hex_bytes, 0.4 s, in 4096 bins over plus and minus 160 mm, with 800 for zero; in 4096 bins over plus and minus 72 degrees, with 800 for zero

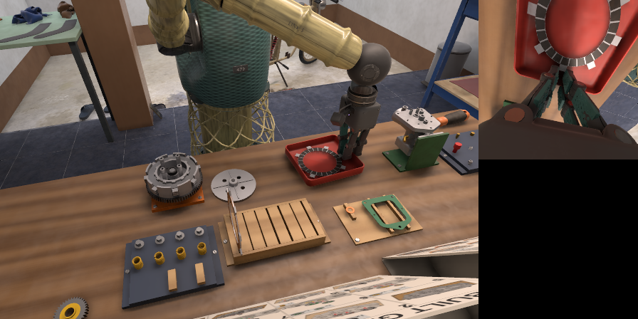R 268 504 616, 3 100 1, -30 0 95, 11. Base. Camera 529, -3 65 76, 100 4 0

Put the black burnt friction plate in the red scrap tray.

7FB7F98287FA818801FFF800800800
